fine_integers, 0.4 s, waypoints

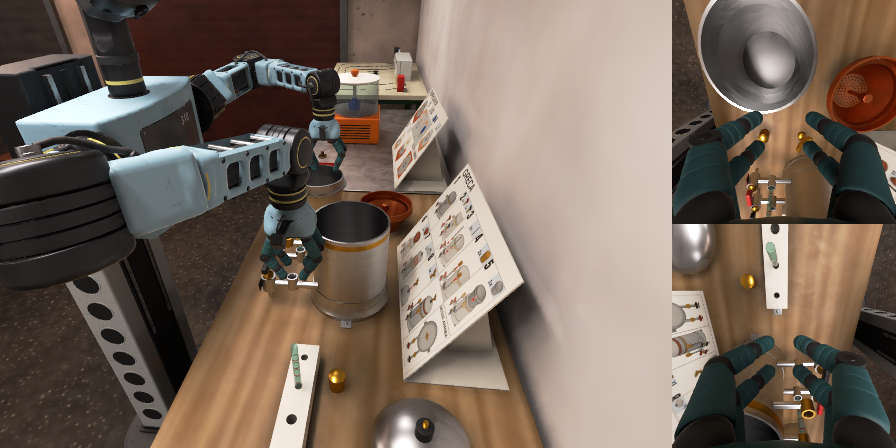R 364 -146 212, 0 1 -100, -100 0 0, 19, tips 19 -18 131, 19 18 131, -19 18 131, -19 -18 131. L 363 321 201, 0 -1 -100, 100 -1 0, 44, tips 19 30 131, 19 -30 131, -19 -30 131, -19 30 131. Base. Camera 492 -646 634, -9 83 -55, 100 10 -2
36393,-14635,21215,-22153,22222,109,1912,1859,-1756,13059,1857,1776,13086,-1857,1760,13060,-1857,-1788,13091,36287,32082,20079,22269,22060,-23,4379,1856,3006,13110,1857,-2994,13107,-1857,-2993,13107,-1857,3002,13103,0,0,0

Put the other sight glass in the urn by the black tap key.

37842,-24526,17787,-22099,22365,32,1901,1859,-1761,13055,1857,1786,13081,-1857,1770,13055,-1857,-1799,13086,36279,32023,20099,22284,22073,0,4369,1856,3007,13151,1857,-2992,13146,-1857,-2992,13145,-1857,3001,13142,-4,-3,-2
